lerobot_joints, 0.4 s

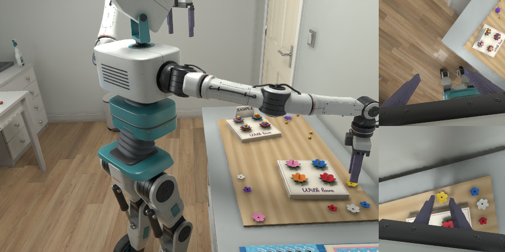R joints 73 76 -82 37 -87 80 29, 360 -754 893, 2 -4 -100, -93 -36 0, 42. L joints 150 21 -120 77 143 -101 46, 419 135 1280, 0 0 -100, 0 -100 0, 128. Torso joints 390. Base. Camera -651 -944 1560, 63 62 -46, 69 -73 -3
{"right_j1.pos": 73.5, "right_j2.pos": 76.4, "right_j3.pos": -81.9, "right_j4.pos": 37.3, "right_j5.pos": -87.3, "right_j6.pos": 79.7, "right_j7.pos": 29.2, "right_grip.pos": 33, "left_j1.pos": 149.6, "left_j2.pos": 21.1, "left_j3.pos": -120.0, "left_j4.pos": 77.0, "left_j5.pos": 142.7, "left_j6.pos": -101.3, "left_j7.pos": 46.1, "left_grip.pos": 100, "t1.pos": 390.4, "forward.pos": 0.0, "left.pos": 0.0, "turn_left.pos": 0.0}

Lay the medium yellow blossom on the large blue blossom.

{"right_j1.pos": 72.9, "right_j2.pos": 76.9, "right_j3.pos": -82.1, "right_j4.pos": 38.4, "right_j5.pos": -87.2, "right_j6.pos": 78.6, "right_j7.pos": 29.4, "right_grip.pos": 33, "left_j1.pos": 149.5, "left_j2.pos": 21.1, "left_j3.pos": -120.0, "left_j4.pos": 76.9, "left_j5.pos": 142.7, "left_j6.pos": -101.3, "left_j7.pos": 46.1, "left_grip.pos": 100, "t1.pos": 390.4, "forward.pos": 0.0, "left.pos": 0.0, "turn_left.pos": 0.0}
